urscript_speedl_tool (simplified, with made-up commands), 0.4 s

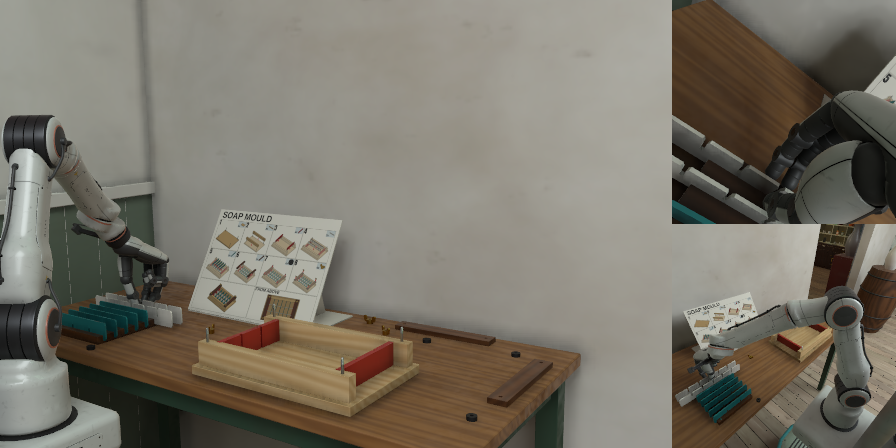R -527 509 1904, 0 100 0, 57 0 82, 12, tips 21 49 177, 34 83 178, 9 83 178, -14 57 94, -30 56 85. Base. Camera 558, 0 16 99, 100 2 0

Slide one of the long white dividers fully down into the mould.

speedl(in_tool([0.000, 0.000, 0.000, 0.00, 0.00, 0.00]), a=5)
rq_move(255)
set_thumb([0.000, 0.024, -0.002])
set_index([0.000, -0.023, -0.002])
set_middle([0.000, -0.019, -0.002])
set_ring([0.000, 0.000, 0.000])
set_little([0.000, 0.000, 0.000])
set_base([0.000, 0.000, 0.000])
